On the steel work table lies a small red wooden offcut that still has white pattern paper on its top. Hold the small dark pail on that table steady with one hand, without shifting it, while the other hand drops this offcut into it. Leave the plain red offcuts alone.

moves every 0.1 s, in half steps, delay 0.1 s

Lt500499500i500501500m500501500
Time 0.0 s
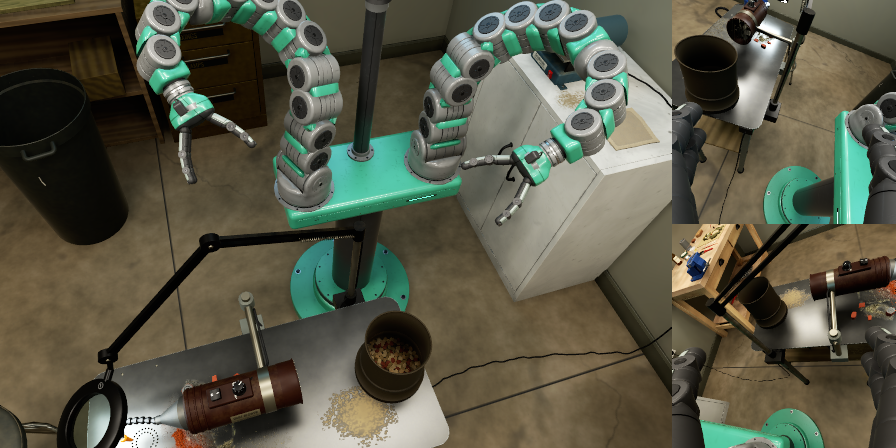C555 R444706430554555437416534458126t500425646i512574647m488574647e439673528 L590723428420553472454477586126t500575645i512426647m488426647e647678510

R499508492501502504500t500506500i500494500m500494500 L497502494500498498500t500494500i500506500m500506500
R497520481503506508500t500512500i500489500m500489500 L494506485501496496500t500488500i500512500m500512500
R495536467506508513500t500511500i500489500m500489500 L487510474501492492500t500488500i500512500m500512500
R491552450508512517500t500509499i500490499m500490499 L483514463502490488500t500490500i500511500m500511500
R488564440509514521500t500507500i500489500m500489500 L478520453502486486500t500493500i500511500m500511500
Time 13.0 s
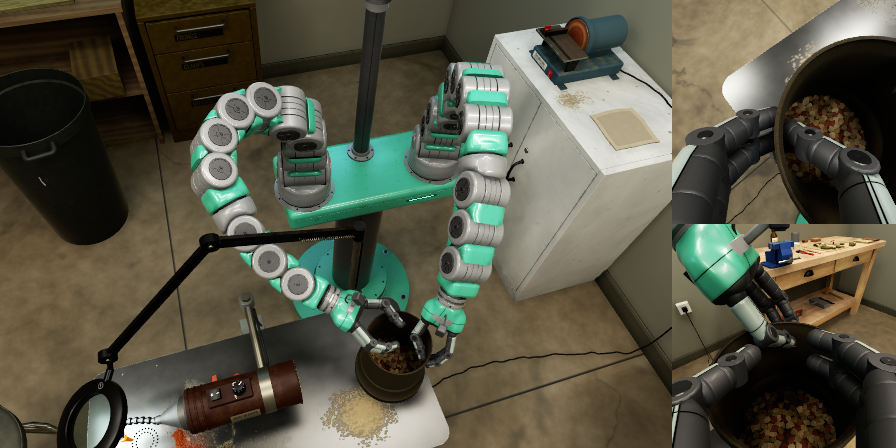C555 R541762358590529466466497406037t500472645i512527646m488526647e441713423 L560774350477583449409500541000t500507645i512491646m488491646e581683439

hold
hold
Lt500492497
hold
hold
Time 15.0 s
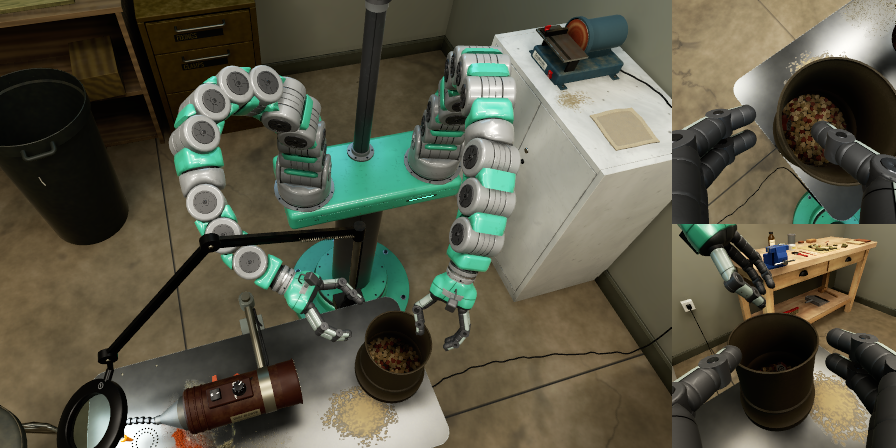C555 R516750362589530466465497406070t500456645i512542646m488543647e431698436 L563752357477583449409500540046t500532645i512469646m488469647e581671451

L504458517
R500500500 L503480506
hold
L500500500
hold
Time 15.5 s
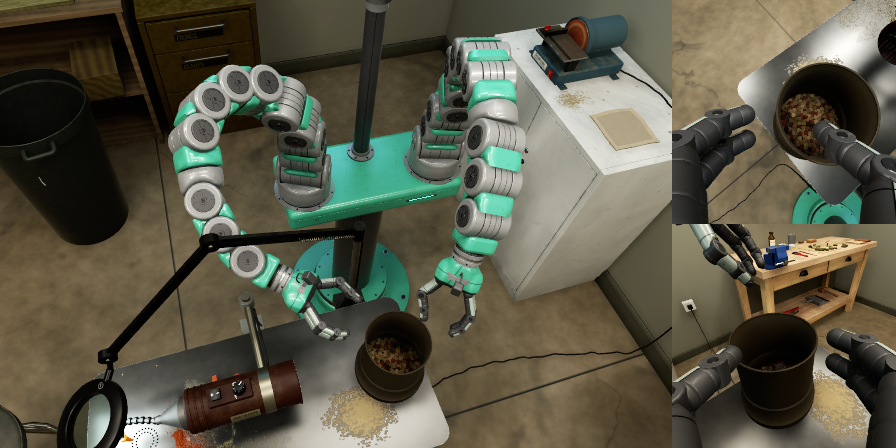C555 R515750363589530466465497406070t500456645i512542646m488543647e431698436 L563747359477583449409500541047t500533646i512469646m488469647e581668455

hold
hold
hold
hold
hold
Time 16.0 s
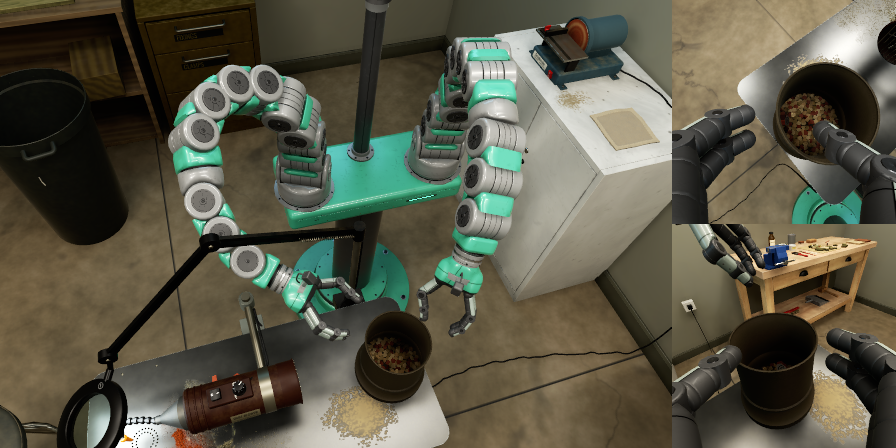C555 R515750363589530466465497406070t500456645i512542646m488543647e431698436 L563747359477583449409500541047t500533646i512469646m488469647e582668455

hold
hold
hold
hold
hold
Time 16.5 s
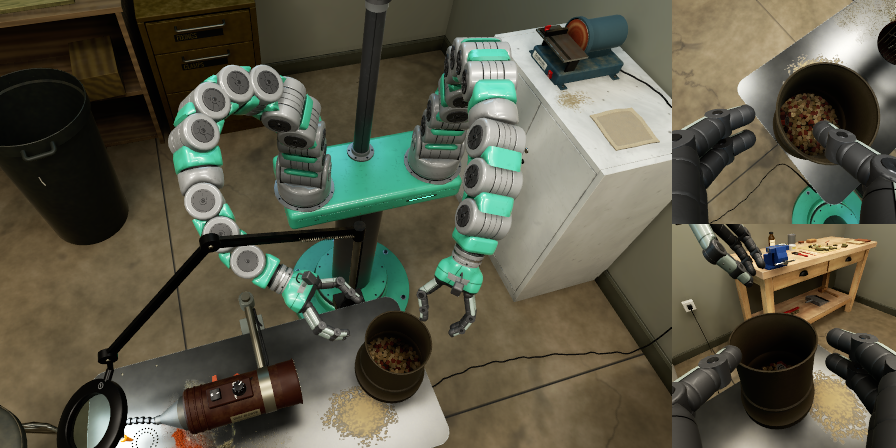C555 R515750363589530466465497406070t500456645i512542646m488543647e431698436 L563747359477583449409500541047t500533646i512469646m488469647e582668455

done
